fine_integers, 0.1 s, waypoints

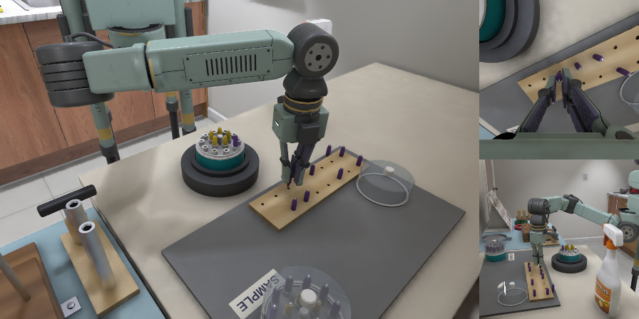R 667 205 64, 0 0 -100, 16 99 0, 9. Base. Camera 1065 -94 456, -73 34 -60, 40 92 2
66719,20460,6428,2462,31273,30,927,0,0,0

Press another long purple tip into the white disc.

61941,19095,11305,2603,31286,88,19,-28,-12,0
